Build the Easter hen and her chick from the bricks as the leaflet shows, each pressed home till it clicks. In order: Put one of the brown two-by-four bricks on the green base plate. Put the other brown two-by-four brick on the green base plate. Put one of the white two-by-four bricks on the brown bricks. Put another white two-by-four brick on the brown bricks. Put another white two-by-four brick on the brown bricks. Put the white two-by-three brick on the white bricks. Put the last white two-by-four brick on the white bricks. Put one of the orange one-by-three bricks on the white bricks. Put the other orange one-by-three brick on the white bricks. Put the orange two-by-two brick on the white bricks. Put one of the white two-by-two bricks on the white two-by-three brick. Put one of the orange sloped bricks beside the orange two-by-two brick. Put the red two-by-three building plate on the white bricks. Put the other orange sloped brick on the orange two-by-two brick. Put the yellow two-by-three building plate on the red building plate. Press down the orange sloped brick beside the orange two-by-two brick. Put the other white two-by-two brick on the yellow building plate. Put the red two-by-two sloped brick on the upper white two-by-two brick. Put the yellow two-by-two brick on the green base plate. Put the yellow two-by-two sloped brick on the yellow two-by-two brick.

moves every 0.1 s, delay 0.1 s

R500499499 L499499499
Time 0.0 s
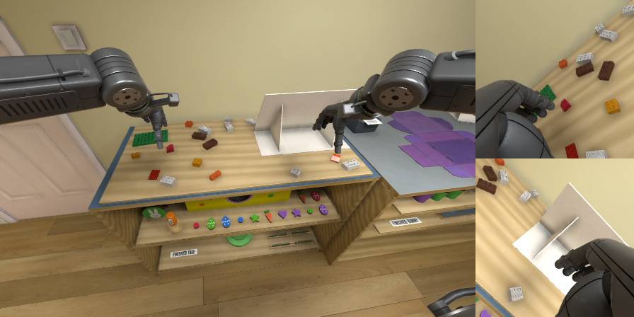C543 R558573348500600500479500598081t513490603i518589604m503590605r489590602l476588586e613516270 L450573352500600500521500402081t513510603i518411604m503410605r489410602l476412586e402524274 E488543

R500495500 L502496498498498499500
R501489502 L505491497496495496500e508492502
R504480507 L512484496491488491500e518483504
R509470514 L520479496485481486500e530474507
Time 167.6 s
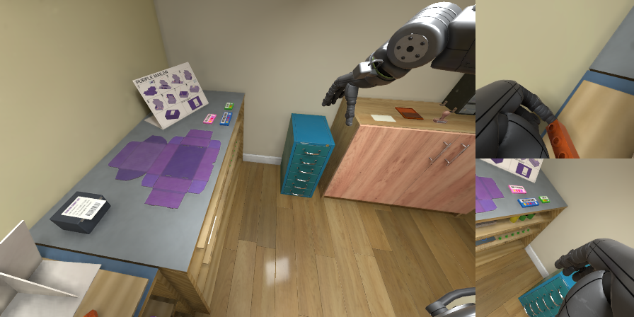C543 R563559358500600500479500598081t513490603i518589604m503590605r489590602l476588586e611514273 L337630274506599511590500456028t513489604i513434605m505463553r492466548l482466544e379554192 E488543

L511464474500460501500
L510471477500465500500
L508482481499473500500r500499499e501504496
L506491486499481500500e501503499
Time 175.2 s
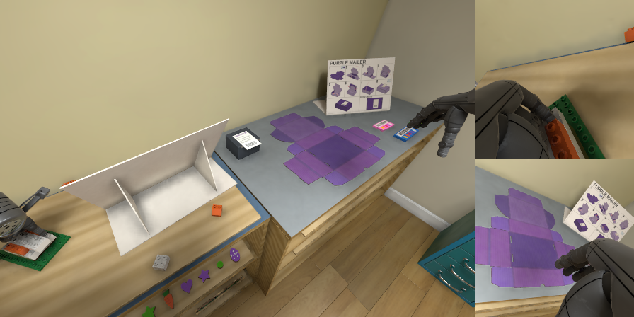C543 R615559315500600500526500596081t513490603i518589604m503590605r489590602l476588586e618514218 L374625332503599512593501465028t513488604i513434605m505462553r491464547l482465543e375555250 E516542

E638499
E616499
E584499
hold
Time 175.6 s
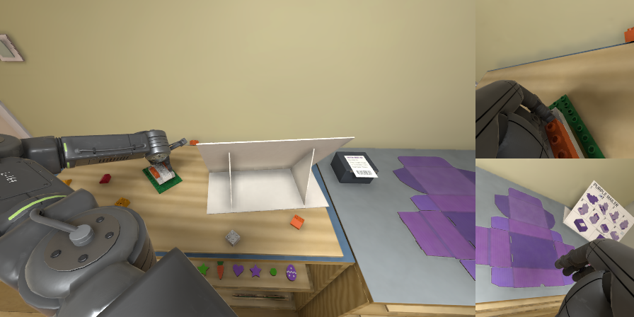C542 R644560241500600500574500567081t513490603i518589604m503590605r489590602l476588586e594514157 L449625385509599508560501420028t513488604i513434605m505462553r491464547l482465543e406555315 E548542

hold
hold
hold
hold
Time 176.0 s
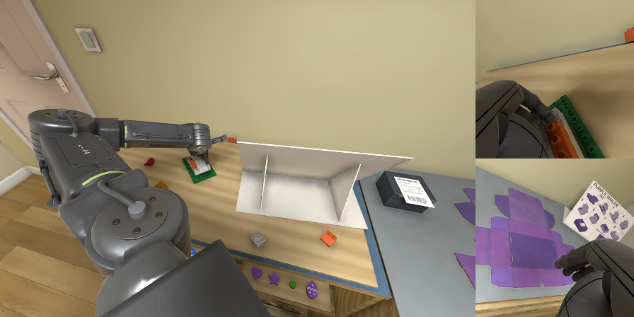C542 R644560224500600500581500558081t513490603i518589604m503590605r489590602l476588586e585514147 L468625390510599507550501413028t513488604i513434605m505462553r491464547l482465543e417555326 E555542

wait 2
L499503500500500500500t501489499i501512499
L499502500t500497500i500503500
L499501500t500501500i500499500
L500500500t500501500i500499500
Lt500502500i500498500
L500498499t500502500i500498500
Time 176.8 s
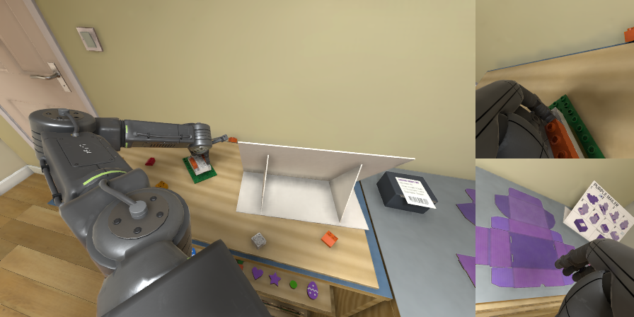C542 R644559224500600500581500558081t513490603i518589604m503590605r489590602l476588586e585514146 L468625389510599507550501413031t513491604i512432605m505462553r491464547l482465543e417555325 E555542

L499493499t500507500i500494500m500501502r500500501l500500501
L500487501501499499500t500508500i500492500m500501506r501503503l500501503
L503483510500497496500t500506500i500494500m500501506r500502505
L507483522498494492500t500502500m500500505r500501503l501502503
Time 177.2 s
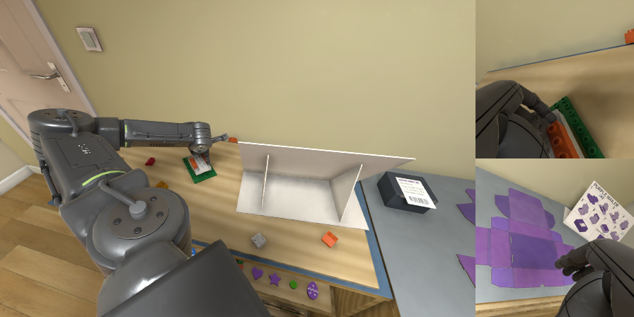C542 R644559224500600500581500558081t513490603i518589604m503590605r489590602l476588586e585514146 L468623389511599507550501414041t512497604i512425605m505464557r492466549l481466545e416554325 E555542

L513488539496491486500m500500504r500500502l501501503
L518495553495488481500r500500502l501501502
L522502563495487477500m500500502
L524508569497486474500r500500502l500500501
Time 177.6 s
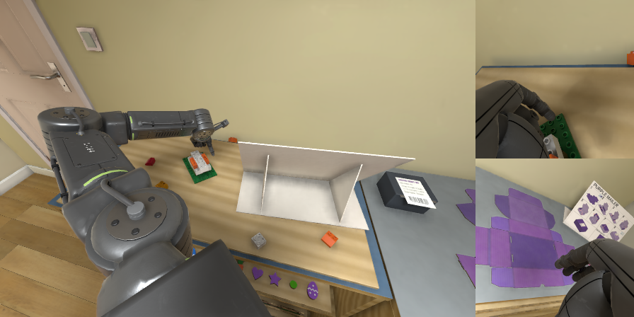C542 R644559224500600500581500558081t513490603i518589604m503590605r489590602l476588586e585514146 L472620402525597504558489419042t513498604i512424605m505464561r492466553l482468548e423556332 E555542

L525513571499486473500r500500502l500500501
L524518570500487473500l500500501
L522521564502489476500l500500501
L519522555503491480500r500500501
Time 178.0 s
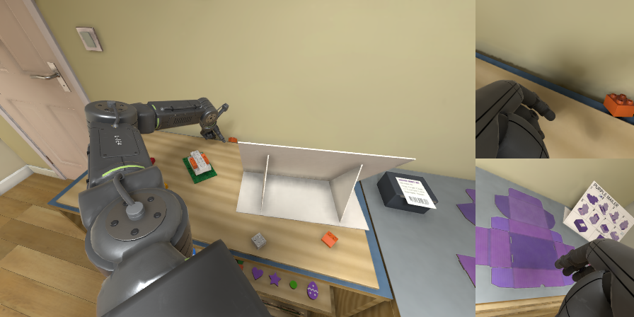C542 R644559224500600500581500558081t513490603i518589604m503590605r489590602l476588586e585514146 L481625424551586506563468429042t513498604i512424605m505464562r492466555l482468549e439558343 E555542

L513521540504493486500
L508518526504495491500
L504512514
L501506506
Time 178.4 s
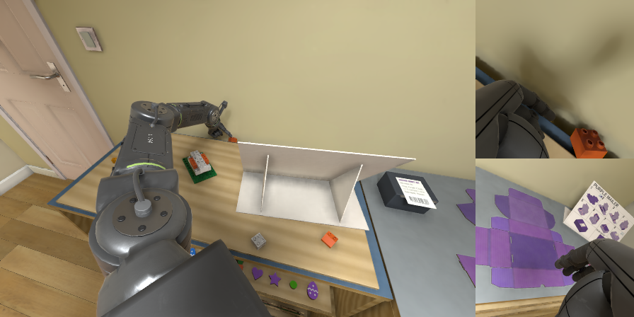C542 R644559224500600500581500558081t513490603i518589604m503590605r489590602l476588586e584514146 L486631437563577512562460432042t513498604i512424605m505464562r492466555l482468550e451563347 E555542

hold
hold
hold
L501502499t500497500i500504500
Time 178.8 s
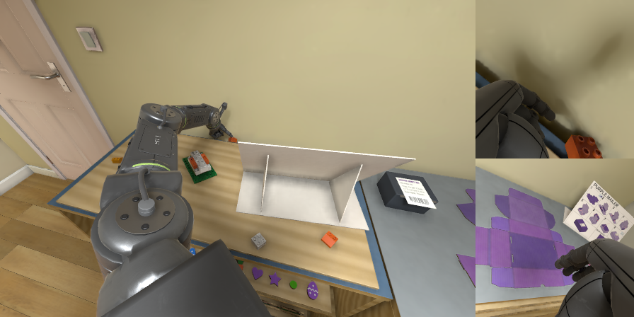C542 R644559224500600500581500558081t513490603i518589604m503590605r489590602l476588586e584514146 L486632438563576514562461432042t513498604i512424605m505464562r492466555l482468550e452564348 E555542

L503504499t500492500i500506500
L505506499t500490500i500506500
L506506499t500496500i500506500
L506507500t500498500i500505500
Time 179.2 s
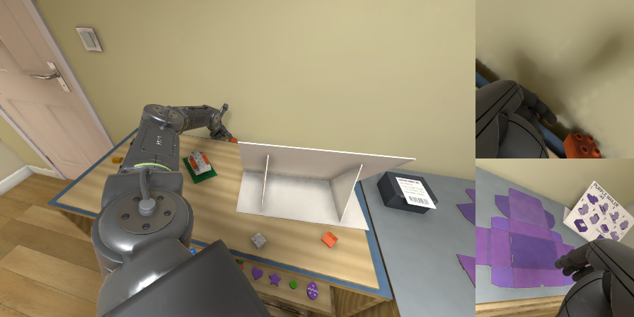C542 R644559224500600500581500558081t513490603i518589604m503590605r489590602l476588586e584514146 L487634438563576514562461432030t512490604i512431605m505464562r492466555l482468550e453565348 E555542

L505507500t500497500
L506507500501500499500t500496500i500504500
L506507500t500499500i500501500
L506506500t500497500i500503500
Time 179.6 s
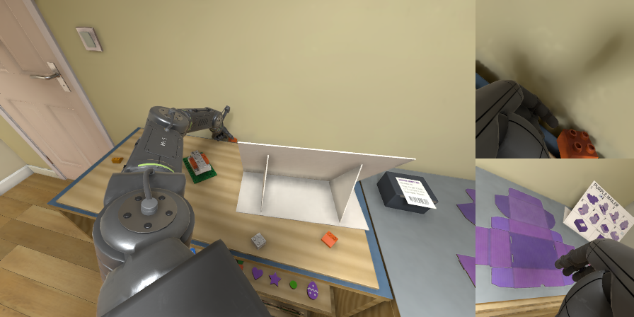C542 R644559224500600500581500558081t513490603i518589604m503590605r489590602l476588586e584514146 L489636438564576514562460432026t513487604i512435605m505464562r492466555l482468550e456566348 E555542

L505506500t501500500i500499500
L505505500t500501500
L504504500t500501500
L503503500
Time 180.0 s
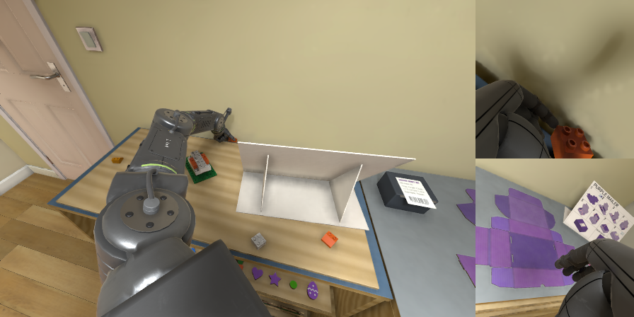C542 R644559224500600500581500558081t513490603i518589604m503590605r489590602l476588586e584514146 L491638439564575514562461432026t513487604i512434605m505464562r492466555l482468550e458568349 E555542

L503502499
hold
hold
hold
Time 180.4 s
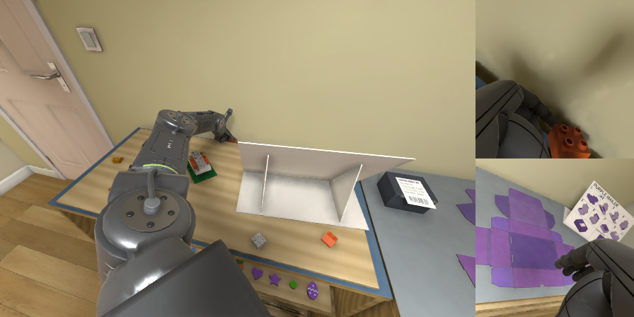C542 R644559224500600500581500558081t513490603i518589604m503590605r489590602l476588586e585514146 L492639439564576514562461432026t513487604i512434605m505464562r492466555l482468550e459569349 E555542

L502501499t500495500i500505500
L502502500
Lt500495500i500505500
Lt500496500i500505500
Lt500496500i500505500
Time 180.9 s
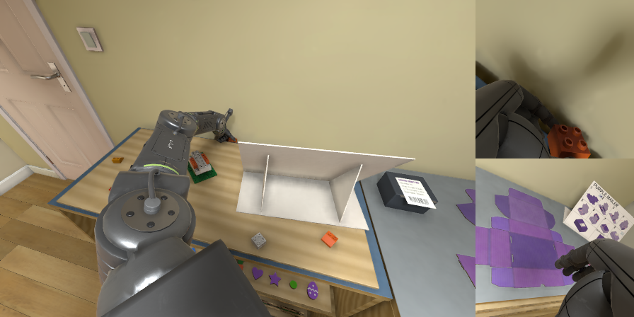C542 R644559224500600500581500558081t513490603i518589604m503590605r489590602l476588586e585514147 L492639440563576515562461432018t513483605i512440605m505464562r492467555l482468550e460569349 E555542

Lt500499500i500501500
L502501499t500495499i501505499r500499500
Lt501489498i502510498m500500498r500500498l501499498
Lt501486497i502513497m500500497
Lt501487497r500500497
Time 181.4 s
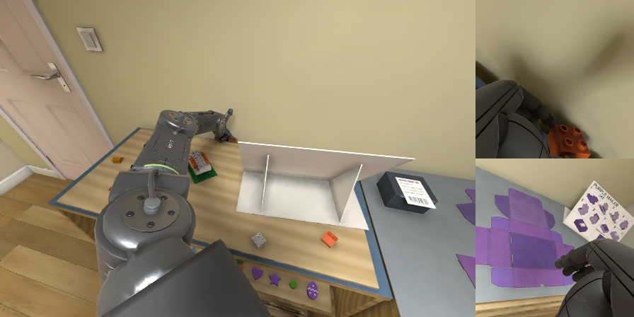C542 R644559224500600500581500558081t513490603i518589604m503590605r489590602l476588586e585514146 L492639439563576514562461432016t513481605i513441605m505464561r492466554l482467549e460569349 E555542

L501497497t501486497i501514497m500500497l500500498
L500493495501500500500r500500498
L499487491502500501500m500500497r500500498l500500498
L497482486504500502500t501490498i501509498r500500498l501499498
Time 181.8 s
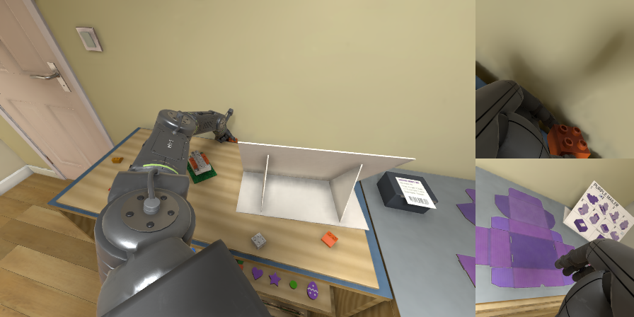C542 R644559224500600500581500558081t513490603i518589604m503590605r489590602l476588586e584514146 L492638438563576515562461432016t513481605i513442606m505464557r492466552l482467547e457567348 E555542

L496480480506500504500t501493499i501506499m500500497r500500498
L496481477509501505500m500499498r500499498l500499498
L497484475511501505500t500493499m500499499r500499499l500500499
L498487474513501505500t500492498i501508498
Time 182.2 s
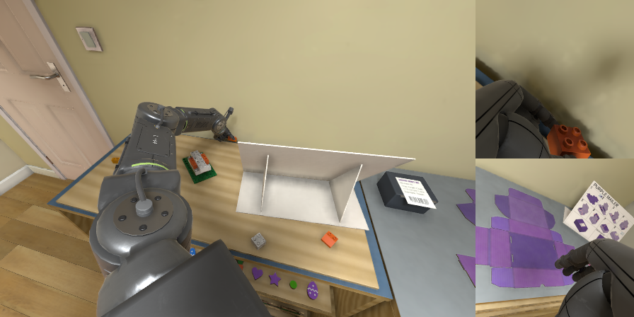C542 R644559224500600500581500558081t513490603i518589604m503590605r489590602l476588586e584514146 L491633433560578520564469429017t513481605i513441606m505463554r492466549l482466544e446561346 E555542

L498490473514500505500t500490498i501509498r500499499
L498494473515500505500t501489497i501510497m500500499l500499499
L498499475514500504500t501487497i501512497
L498504478513500504500t501486497i502513497r499499499
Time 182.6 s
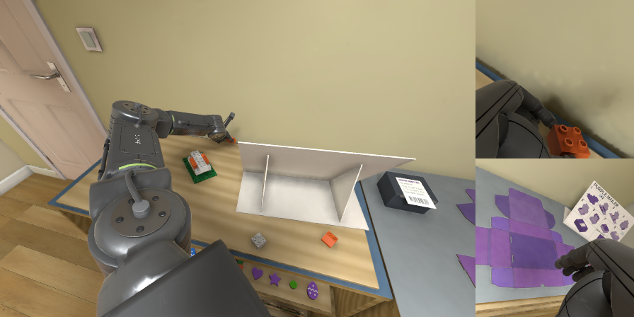C542 R644559224500600500581500558081t513490603i518589604m503590605r489590602l476588586e584514146 L490630425555577531565484426016t513481604i512441605m505463554r492465548l482465544e437559342 E555542

L499508485510500502500t501491498i502509498
L499509490t500494499i501506499
L500506495m500500501r500500501l500501501
hold
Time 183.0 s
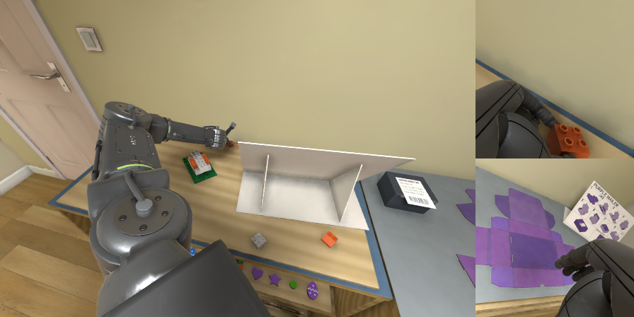C542 R644559224500600500581500558081t513490603i518589604m503590605r489590602l476588586e584514146 L490633421553575539565493425017t513481604i513441605m505463553r491464548l482465543e436560341 E555542

hold
hold
hold
L499501499
L499503499
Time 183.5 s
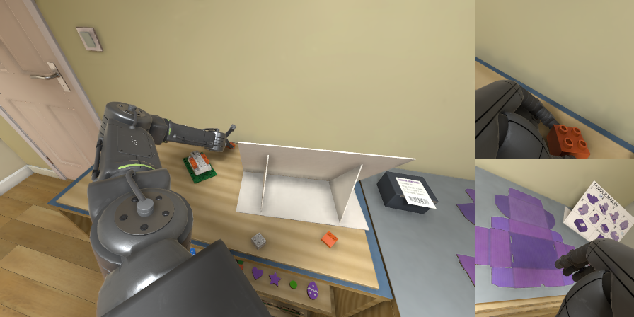C542 R644559224500600500581500558081t513490603i518589604m503590605r489590602l476588586e584514146 L490633421553575539565493425017t513481604i513441605m505463554r491464549l482466544e436560341 E555542

L498504498
L497505497
L497505496
L497506496
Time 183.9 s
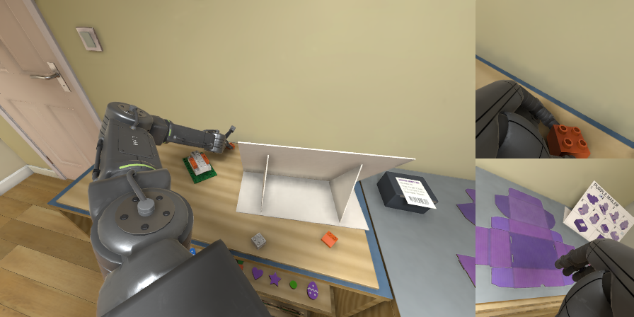C542 R644559224500600500581500558081t513490603i518589604m503590605r489590602l476588586e584514146 L489635420553575540565493425017t513481604i513441605m505463554r491464549l482466544e436560341 E555542

L497505497
L498504498
hold
hold
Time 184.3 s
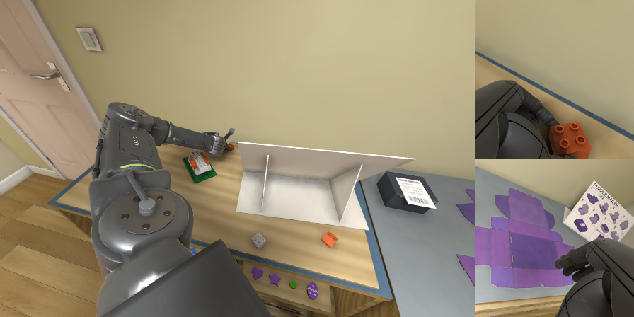C542 R644559224500600500581500558081t513490603i518589604m503590605r489590602l476588586e584514146 L488637420553575539565493425017t513481604i513441605m505463554r491464549l482466544e437560341 E555542

hold
L500499499499500501500t501495499i501505499m500500501
L500500499499500502500t500498500i500502500
L500500499499500501500t500501500i500499500m500500499
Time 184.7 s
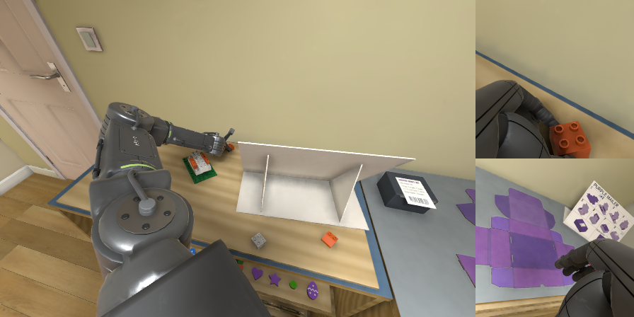C542 R644559224500600500581500558081t513490603i518589604m503590605r489590602l476588586e585514146 L488637420552576539566493425017t513482605i513441606m505463555r491464549l482466544e437560341 E555542

L500500499501501500500t500501500i500499500m500500499
L499499499501500499500t500502500i500498500
L499498499501500499500t500502500i500497500
L499495499t500505500i500494500m500500501r500500501l500500501
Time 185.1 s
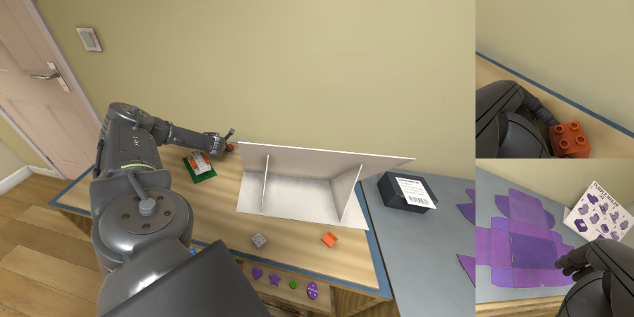C542 R644559224500600500581500558081t513490603i518589604m503590605r489590602l476588586e584514146 L488637419553575539565494425021t513484605i513438606m505463554r491464549l482466544e437560341 E555542

L500491499500500500500t500509500i500491500m500501504l500500502
L501486500498500503500t500507500m500501506r500502503l500500503
L501482501495501507500m500500505r500502503
L503477502491502515500m500500504r500500502l501502503
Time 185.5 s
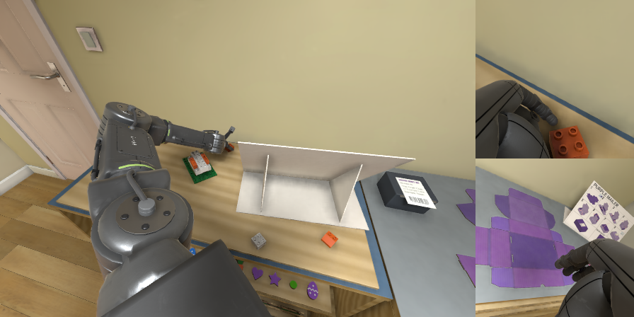C542 R644559224500600500581500558081t513490603i518589604m503590605r489590602l476588586e585514146 L488634420551577538566494425032t513492605i513430606m505464560r491466551l481466547e436560341 E555542

L505474503486503521500r500500502l501501503
L507474502484504526500
L508477502483505527500r500500502
L507485501486505523500r500500502
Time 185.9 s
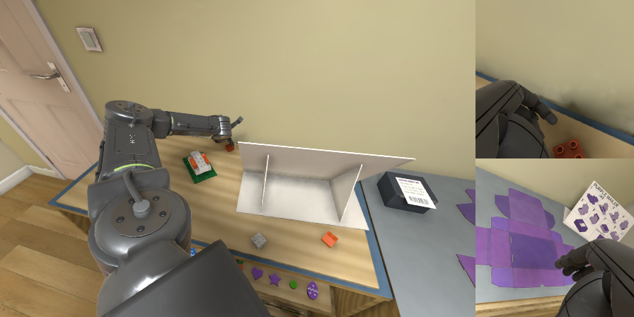C542 R644559224500600500581500558081t513490603i518589604m503590605r489590602l476588586e585514146 L490626421531592524564498423033t513492605i513430606m505464562r491466554l482467550e440559343 E555542

L505492500489504517500
L502496500494502510500
hold
L500499499499500502500
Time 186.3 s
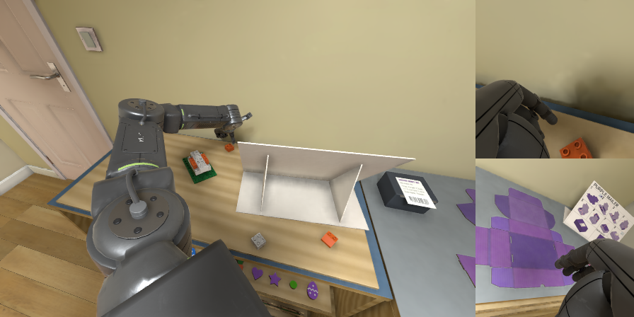C542 R644559224500600500581500558081t513490603i518589604m503590605r489590602l476588586e584514146 L490625421517598514561500421033t513492605i513430606m505464562r491466555l482467550e444559345 E555542

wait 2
Lm500500501
hold
Lt500502500i501497500m500500504
Lt500507501i503491501m499495519
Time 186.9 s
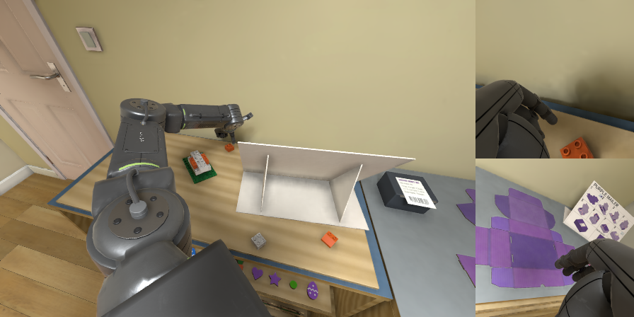C542 R644559224500600500581500558081t513490603i518589604m503590605r489590602l476588586e584514146 L490625421516598513562500421034t513492605i513429606m505464564r491466555l482467550e445559346 E555542

Lt500514500i505487500m499475537
Lt500515498i505488499m499454536
Lt500511498i504491498m501457521
Lm502470505
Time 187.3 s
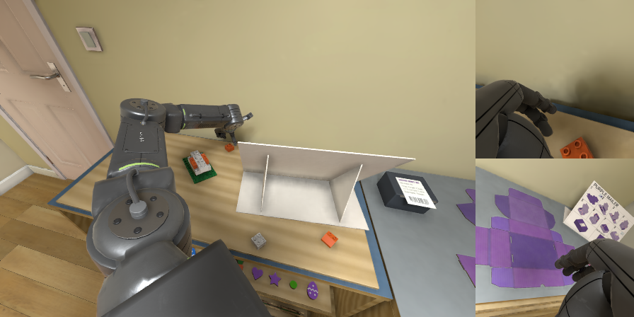C542 R644559224500600500581500558081t513490603i518589604m503590605r489590602l476588586e584514146 L490625421516598513562500421077t513508604i518414605m504424605r491466555l482467550e445559346 E555542

Lm501486500
hold
Lt500498501i501505501m500503500
L499503499500501500500t500492501i501511501m500510500
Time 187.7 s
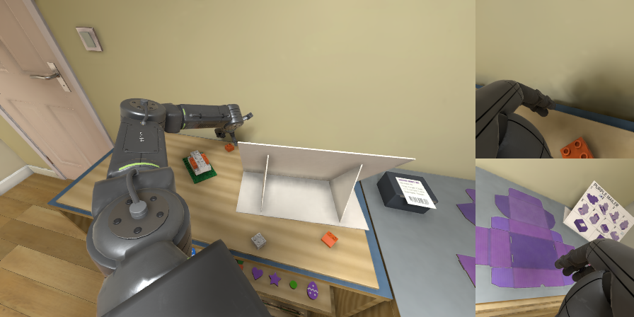C542 R644559224500600500581500558081t513490603i518589604m503590605r489590602l476588586e584514146 L490625421516598513562500421081t513510603i520413605m505411605r491466555l482467550e445559346 E555542

L499508499t500489501i500514501m500511500
L499515499t500488501i500511500m500511500
L499520499500501500500i500510500m500512500
L500520499t500496499i500503500m500511500
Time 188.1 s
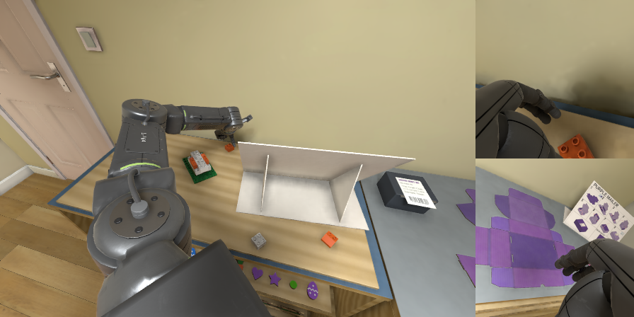C542 R644559224500600500581500558081t513490603i518589604m503590605r489590602l476588586e584514146 L490629421516598513561500421056t513497606i520429606m505426606r491466555l482467550e446560346 E555542

L500519499t500497499i500504500m500505500
L500514499t500492499m500503500
L500510499t500499500m500502500
Lm500501500
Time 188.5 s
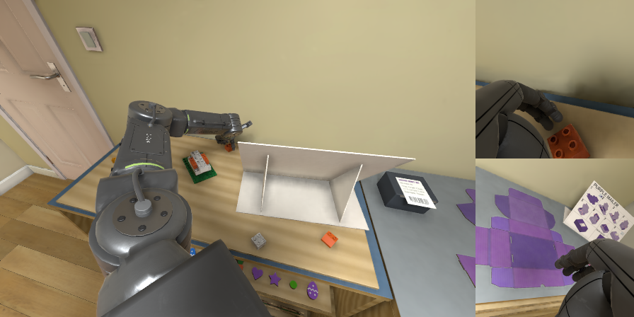C542 R644559224500600500581500558081t513490603i518589604m503590605r489590602l476588586e584514146 L490634420517598513560500420046t513491605i520432606m505433606r491466555l482467550e447561346 E555542

L499502499t500498500
Li500502499m500502499
Lt500490499i500505499m500504499r500500498l500500498
Lt500498500i500499500m500499500r500500501l500501500
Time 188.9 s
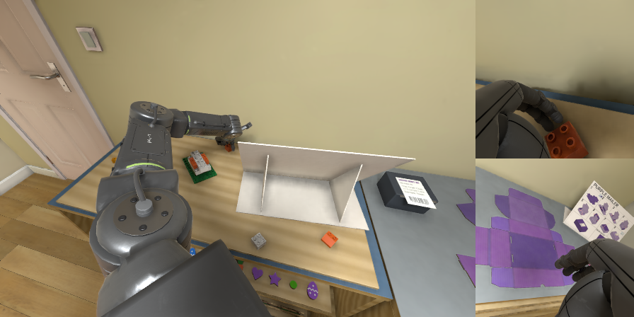C542 R644559224500600500581500558081t513490603i518589604m503590605r489590602l476588586e584514146 L490635420517598513560500420041t513488605i520435605m505435605r491466555l482467550e448562346 E555542

Li500498501r500500501l500500501
Lt500498500i500502500m500502500
L500501499t500495500i500505500m500505500
L500502499i500506500
Lt500495500i500505500m500505500
